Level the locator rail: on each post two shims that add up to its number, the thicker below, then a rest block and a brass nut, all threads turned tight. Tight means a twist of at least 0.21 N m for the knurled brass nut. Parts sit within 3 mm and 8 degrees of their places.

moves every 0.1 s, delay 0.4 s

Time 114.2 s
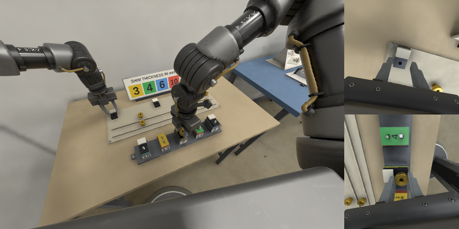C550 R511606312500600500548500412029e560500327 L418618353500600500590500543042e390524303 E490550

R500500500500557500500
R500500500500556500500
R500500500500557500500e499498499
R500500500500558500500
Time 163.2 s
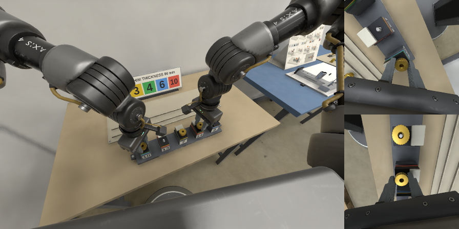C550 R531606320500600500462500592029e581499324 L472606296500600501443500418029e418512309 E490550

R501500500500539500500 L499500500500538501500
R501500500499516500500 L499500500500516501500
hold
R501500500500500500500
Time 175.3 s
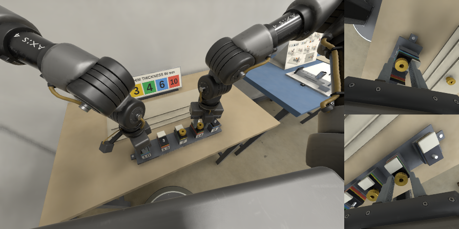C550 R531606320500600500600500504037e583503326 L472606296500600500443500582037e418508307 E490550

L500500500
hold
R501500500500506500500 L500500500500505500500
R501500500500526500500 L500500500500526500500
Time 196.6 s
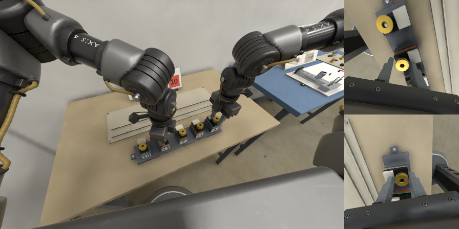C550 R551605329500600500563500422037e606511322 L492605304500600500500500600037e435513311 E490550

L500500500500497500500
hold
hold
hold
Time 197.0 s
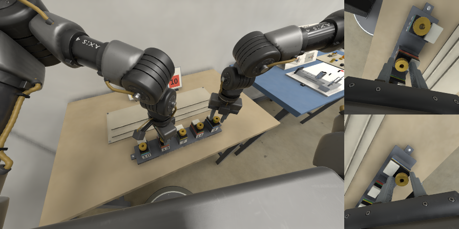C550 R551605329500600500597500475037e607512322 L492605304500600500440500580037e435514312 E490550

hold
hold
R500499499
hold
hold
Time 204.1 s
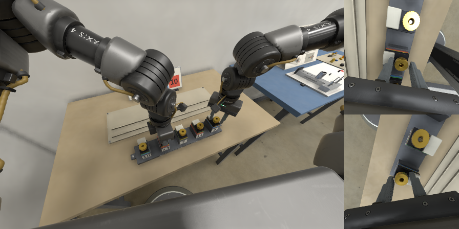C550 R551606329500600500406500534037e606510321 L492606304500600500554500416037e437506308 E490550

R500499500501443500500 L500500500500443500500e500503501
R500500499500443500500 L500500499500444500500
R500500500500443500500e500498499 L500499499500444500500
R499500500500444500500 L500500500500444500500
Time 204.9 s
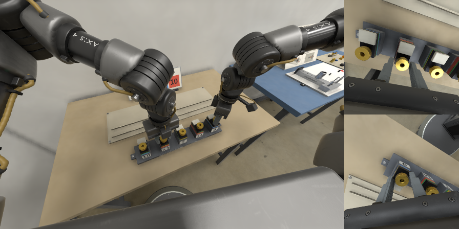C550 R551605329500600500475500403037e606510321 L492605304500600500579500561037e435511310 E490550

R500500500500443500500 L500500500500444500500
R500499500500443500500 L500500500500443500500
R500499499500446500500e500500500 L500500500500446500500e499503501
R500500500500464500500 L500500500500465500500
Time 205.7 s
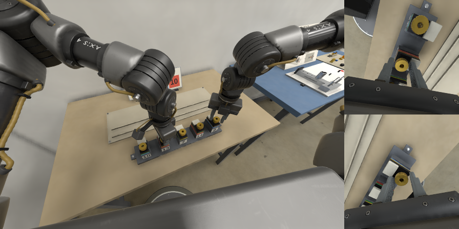C550 R551605328500600500596500471037e607512321 L492606304500600500443500582037e435515312 E490550

hold
hold
hold
hold
hold
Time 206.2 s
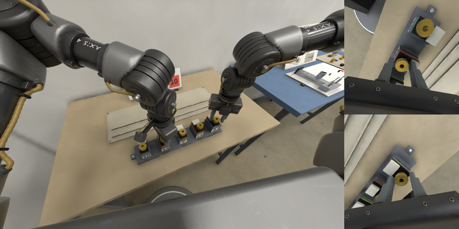C550 R551606329500600500597500476036e607512322 L492606304500600500439500579037e435515312 E490550

R500500500500503500500 L500500499500502500500
R500500500500521500500 L500500499499521500500
R500500500500543500500 L500500499499543500500
R500500500500554500500e499497499 L500500499500554500500
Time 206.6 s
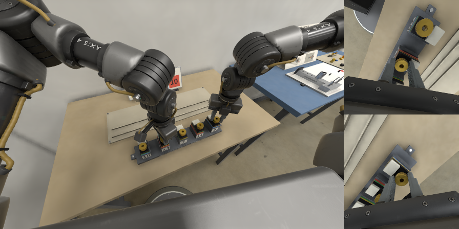C550 R551606329500600500597500476029e607512322 L492606304500600500439500579029e435515312 E490550

R500500500500557500500 L500500499500557500500
R500500500500556500500 L500500499500557500500e501493497
R500500500500557500500 L500500499500558500500
R500500500500556500500e499498500 L500500498500557500500
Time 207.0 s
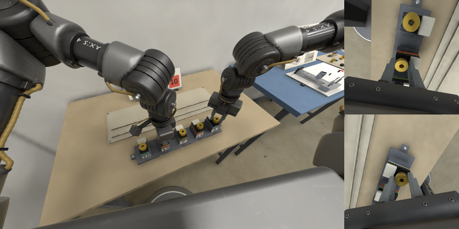C550 R551606329500600500572500431029e607511322 L491606304500600500485500599029e435514311 E490550

R500500500500557500500 L500500498500557500500
R500500500500557500500 L500500498500557501500
R500500500500557500500e499499499 L500500498500558501500e503493496
R500500500500557500500 L500500498499557500500
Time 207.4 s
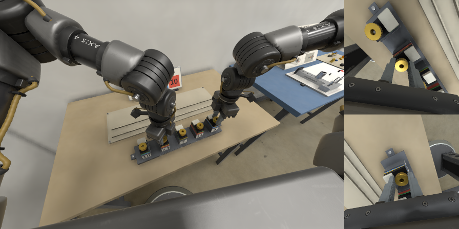C550 R551606328500600500508500400029e607511322 L491606304500600500555500584029e435512311 E490550

R500500500500557500500 L499500498499557500500
R500500500500557500500e499498500 L499500498500557501500
R500500501500556500500 L499500499500557501500
R500500501500557500500 L499500499500558501500e503492496
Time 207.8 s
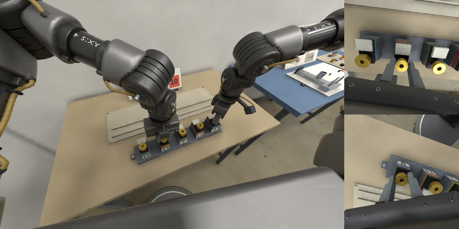C550 R551605328500600500424500435029e606511321 L492605304500600500600500506029e436509309 E490550

R500500501500557500500 L499500499500558501500
R500500501500557500500e500498499 L499500499500558501500
R501500501500557500500 L499500499500557501500
R501500501500557500500 L500500499500557501500e503493497
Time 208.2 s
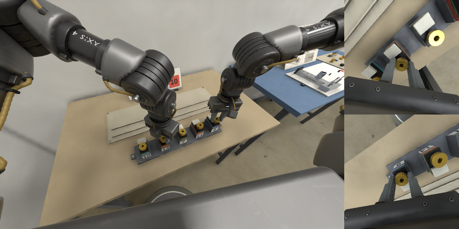C550 R551606328500600500401500512029e606511321 L492606304500600500572500430029e437507308 E490550

R501500500500557500500 L500500499500557501500
R501500500500557500500e499497499 L500500499500558501500
R501500500500557499500 L499500499500558501500
R501500500500557499500 L499500499500558500500e503493495
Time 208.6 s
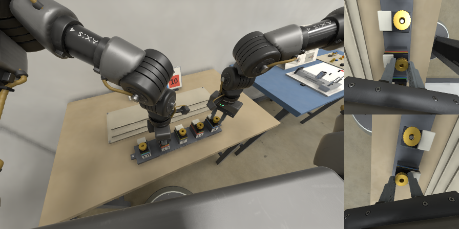C550 R551606328500600500442500582029e606510321 L492606304501600500497500400029e438505307 E490550

R501500500500557500500 L499500498500557500500
R501500500500557500500 L499500498500557500500
R501500500500554500500e499498500 L499500498500555501500
R501500500500536500500 L499500498500537501500
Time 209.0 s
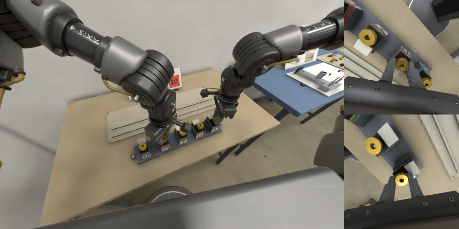C550 R551606328500600500522500598029e606510321 L492606304500600500423500436029e439502306 E490550

R501500500500515500500 L499500498500515500500
hold
hold
R500500500500500500500 L500500500500500500500
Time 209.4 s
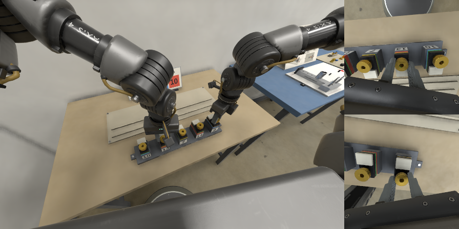C550 R551606329500600500580500559029e606510321 L492606304500600500400500502029e440501305 E490550

hold
hold
hold
R500500499500500500510 L500500499500500500510
R500500499500500500508 L500500499500500500508
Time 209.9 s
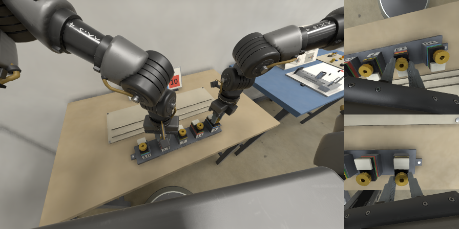C550 R551606329500600500582500557029e606510321 L492606304500600500400500505029e440501305 E490550

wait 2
R500500500500499500500 L500500500500499500500
R500500500500483500500 L499500500500483500500
R500499500500461499500 L499499500500461500500
R500499500500447499500e499500501 L499499499500447500500
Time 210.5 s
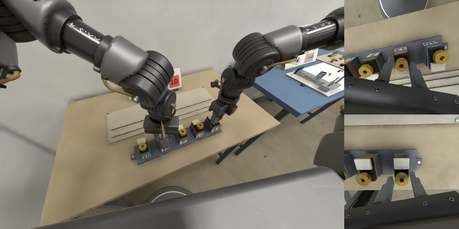C550 R551606328500600500582500557037e606510321 L492606304500600500400500505037e440501305 E490550

R500500500500443500500 L500500499500444500500
R500500500500443500500e501499499 L500500500500444500500e498504503
R501500500500444500500 L501500500500444500500
R500500500500443500500 L500500500500443500500
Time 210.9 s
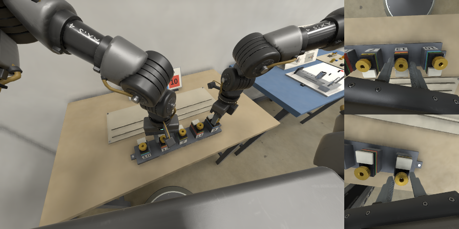C550 R551606328500600500564500577037e606510321 L491606304500600500402500478037e439502305 E490550

R500500500500443500500e500500500 L499500500500443500500e497504503
R500500500500443500500 L499500500500443499500
R500499500501444500500 L500500500500443500500
R499500500501443500500e499500500 L500500499500443500500
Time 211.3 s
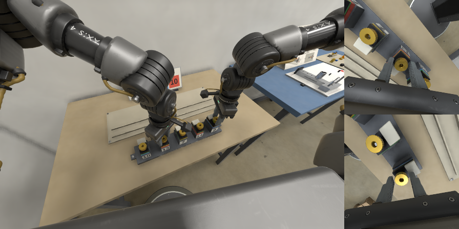C550 R551606328500600500476500597037e606511321 L492606304500600500459500409037e438505307 E490550

R500500500500443500500 L500500499500444500500
R500500500500444500500 L500500500500444500500e500503501
R500500500500443500500 L500500500500443500500
R500500500500443500500e499499500 L500500500500443500500
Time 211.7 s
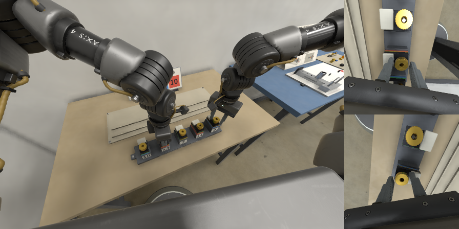C550 R551606329500600500418500557037e607511322 L492606304500600500531500405037e437507308 E490550

R500500500500443500500 L500500500500443500500
R499499500500443500500 L500500500500443500500
R500500499500443500500e500500500 L500500499500444500500
R500500500500443500500 L500500500500444500500
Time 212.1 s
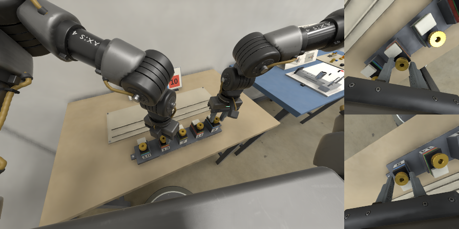C550 R551606329500600500406500466037e606511322 L492606304500600500595500469037e436509309 E490550

R500500500500443500500 L499500500500443500500e500502501
R500500500500444500500 L500500500500443500500
R500499500500443500500e501499499 L500500500500443500500
R500500500500443500500 L500500499500444500500
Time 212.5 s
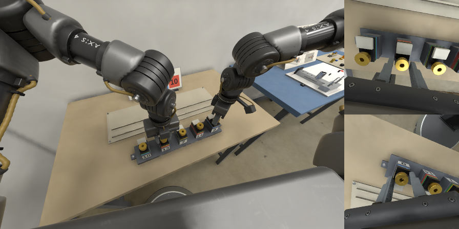C550 R551606328500600500462500408037e606511322 L492606304500600500587500549037e435512311 E490550

R500500500500443500500 L500499500500444500500
R500500499500443500500e500500500 L500500500500443500500
R500500500500444500500 L500500500500443500500
R500499500500461500500 L500500500500460500500
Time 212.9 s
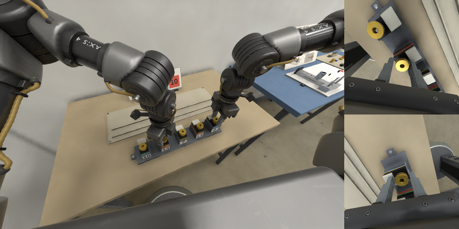C550 R551606329500600500543500410037e606511322 L492606304500600500522500598037e435513311 E490550

R500499500500482500500 L500500500500482500500e499499500
R500500500
hold
R500500499500500500463 L499500500500500500463
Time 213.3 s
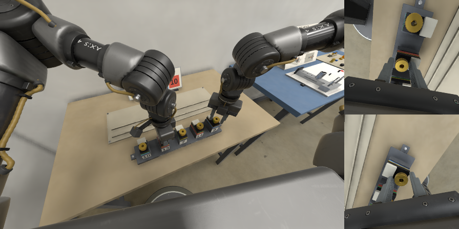C550 R551606329500600500595500468037e607512322 L492606304500600500445500583037e435516312 E490550

hold
hold
R500500500
R500500500500501500500 L500500499500501500500
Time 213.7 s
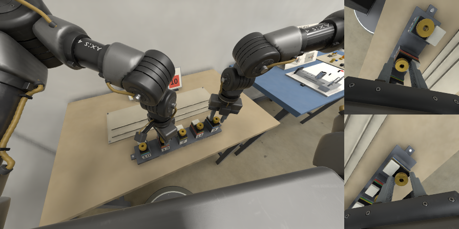C550 R551606329500600500597500476037e607512322 L492606304500600500439500579037e435515312 E490550

R500500500500517500500 L500500499500517500500
R500500500500539500500e499496499 L500500499500539500500
R500500500500553500500 L500500499500553500500
R500500500500557500500 L500500499500557500500
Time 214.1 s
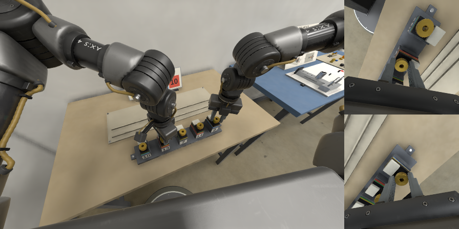C550 R551606328500600500597500476029e607512322 L492606304500600500438500579029e435515312 E490550

R500500500500557500500 L500500499500557500500e502493497
R500500500500557500500 L500500499500557500500
R500500500500556500500e499498499 L500500498500557501500
R500500500500557500500 L500500498500558501500
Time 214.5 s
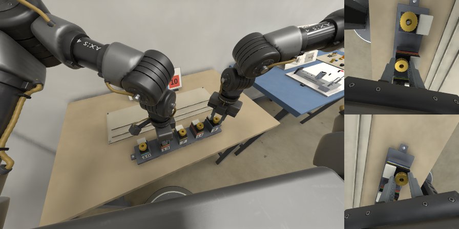C550 R551606328500600500568500427029e607512322 L492606304500600500491500600029e435514312 E490550

R501500500500557500500 L500500498500558500500
R501500500500557500500e500499500 L500500498499558500500e502493497
R500500500500557500500 L500500498499557500500
R500500500500557500500 L500500498500557501500
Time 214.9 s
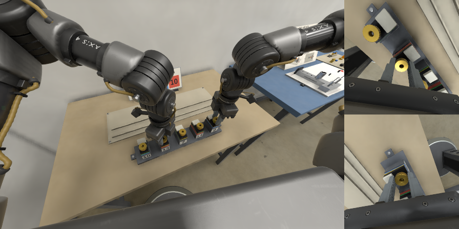C550 R551606328500600500492500400029e606511322 L491606304500600500567500574029e436512310 E490550

R500500500500556500500e500498499 L499500498500557501500
R500500500500556500500 L499500498500557501500
R500500500500557500500 L499500498499558501500
R500500500500557500500e500498500 L499500498499558501500e503492496
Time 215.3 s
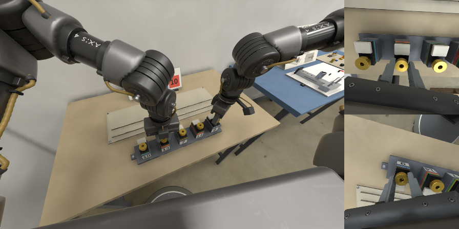C550 R551606328500600500420500440029e606511322 L492606304500600500600500500029e436509310 E490550

R500500500500557500500 L499500498500558501500
R500500500500557500500 L498500498500557500500
R500500500500557500500e500500500 L498500498500557501500
R500500500500557500500 L498500498500557501500
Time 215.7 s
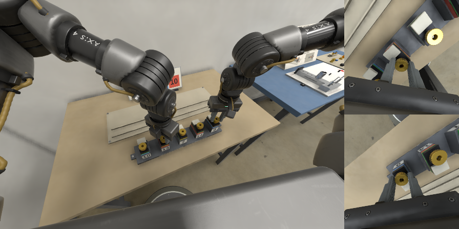C550 R551606328500600500400500508029e606511322 L492606304500600500575500434029e437508309 E490550

R500500500500557500500e499497499 L498500499500557501500
R500500500500557500500 L498500499500558501500
R500500500500557500500 L498500499500557501500e503492495
R500500500500556500500 L498500499500557501500
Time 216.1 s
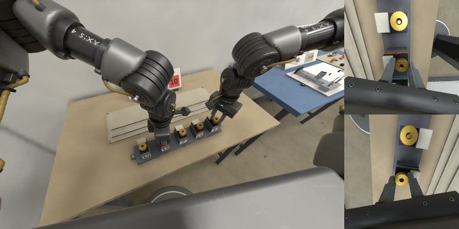C550 R551606328500600500448500585029e606511322 L492606304500600500491500400029e438505307 E490550

R500500500500556500500e499498500 L499500499500557501500
R500500500500557500500 L499500499500557501500
R500500500500540500500 L499500500500540500500
R500500500500518500500 L499500500500518500500
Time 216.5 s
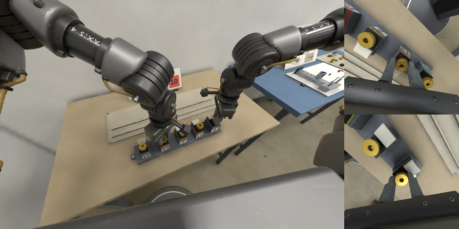C550 R551606329500600500528500596029e606510321 L492606304501600500420501440029e439503306 E490550

hold
hold
R500500500500500500510 L499500500500500500510
R500500500500500500508 L499500500500500501508
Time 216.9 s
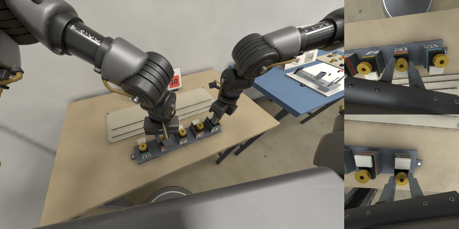C550 R551606329500600500581500558029e606510322 L492607304501600500400501502029e439502305 E490550

hold
hold
R500500500500499500500 L501499499500499499500
R500500500500483500500 L500499499500483499500
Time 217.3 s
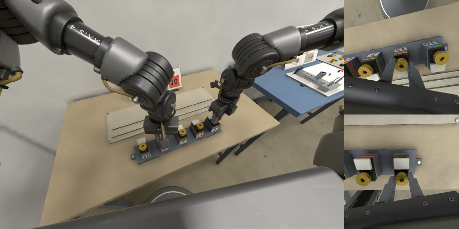C550 R551606329500600500582500557031e606510322 L491607304500600500400500504037e440502305 E490550

R500500500500461500500e499499499 L500500500500461500500e499502501
R500500500500447500500 L500500500500448500500
R500499500500443500500 L500500500500444500500
R500499499500443500500e499500500 L500500500500443500500
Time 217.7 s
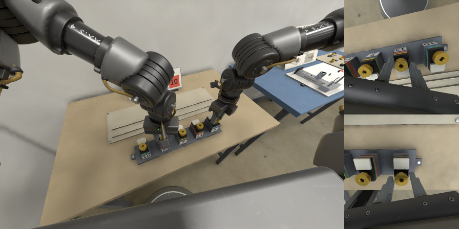C550 R551606329500600500577500564037e606511322 L491606304500600500400500494037e439502306 E490550

R500500500500443500500 L500500500500443500500
R500500500500443500500 L500500500500443500500e498503502
R500500500500443500500 L500500500500443499500
R500500500501443500500e498499500 L500500500500443500500
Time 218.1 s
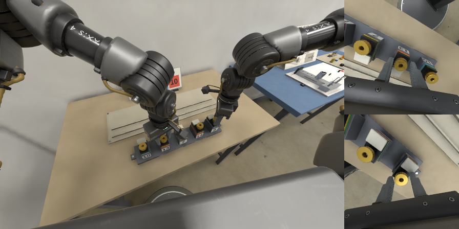C550 R551606328500600500508500600037e606511321 L492606304500600500434500425037e438504307 E490550

R499500500501443500500 L499500499500443500500
R499500500500443500500 L500500499500444500500
R500500499500443500500e500500500 L500500500500443500500e499504502
R500500500500443500500 L500500500500443500500
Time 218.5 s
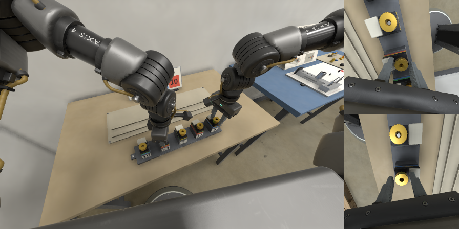C550 R551606329500600500431500572037e606511322 L491606304500600500512500401037e437506308 E490550

R500499500500443500500 L500500500500443500500
R500500500500444500500e500500500 L500500500500444500500
R500500500500444500500 L500500500500444500500
R500500500500443500500 L500500500500443500500e500503501
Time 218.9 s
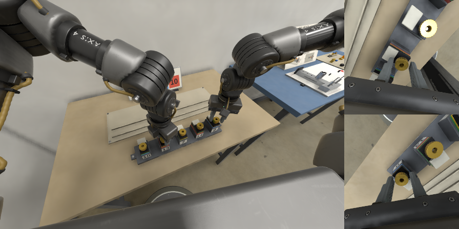C550 R551606328500600500400500507037e606511322 L492606304500600500575500434037e437508309 E490550

R500500500500443500500 L500500500500443500500
R500499500500443500500e501500500 L500500499500444500500
R500499500500442500500 L500500499500443500500
R500500500500443500500e500500500 L499500500500443500500
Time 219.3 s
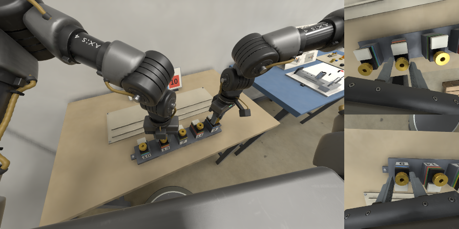C550 R551606329500600500435500424037e606511322 L492606304500600500598500521037e436511310 E490550

R500500499500443500500 L500500500500443500500
R500500499500443500500e500499499 L500500500500443500500
R500500500500443500500 L500500500500443500500e500503501
R500500500500444500500 L500500500500444500500
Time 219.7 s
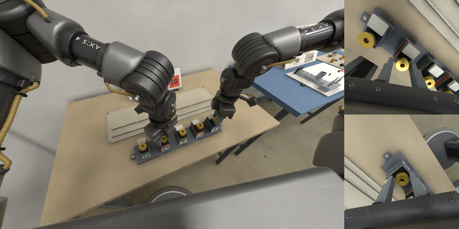C550 R551606329500600500513500401037e606512322 L492606304500600500551500586037e435513311 E490550

R499500500500444500500 L500500500500445500500
R500500500500460500500 L500500500500460500500
R500500500500482500500 L499500500500482500500
hold
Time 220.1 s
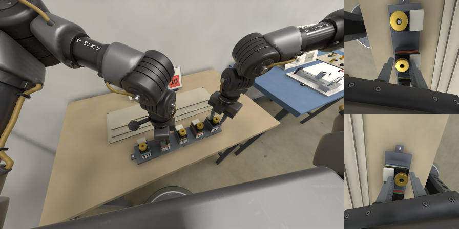C550 R551606329500600500582500443037e606512322 L492606304500600500470500595037e435515312 E490550

hold
R500500500500501500463 L500499500500500500463
hold
hold
